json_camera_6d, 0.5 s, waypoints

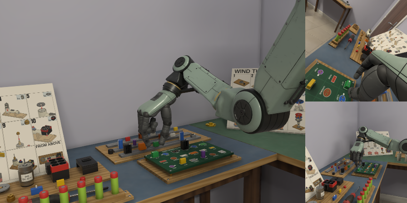R 7 127 872, 0 99 14, -91 6 -41, 14, tips 19 32 149, 21 80 150, 8 52 89, -13 48 80. Base. Camera 1104, -4 -98 -18
{"arm": {"position": [0.007, 0.127, 0.872], "rotation": [0.417, 0.132, -0.899, -0.909, 0.057, -0.413], "gripper": 0.014, "thumb": [0.019, 0.032, 0.149], "index": [0.021, 0.080, 0.150], "middle": [0.008, 0.052, 0.089], "ring": [-0.013, 0.048, 0.080]}, "base": [0.000, 0.000, 0.000]}

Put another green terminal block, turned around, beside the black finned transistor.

{"arm": {"position": [0.009, 0.106, 0.955], "rotation": [0.433, 0.127, -0.892, -0.901, 0.057, -0.429], "gripper": 0.017, "thumb": [0.019, 0.031, 0.149], "index": [0.020, 0.082, 0.150], "middle": [0.008, 0.052, 0.089], "ring": [-0.013, 0.048, 0.080]}, "base": [0.000, 0.000, 0.000]}
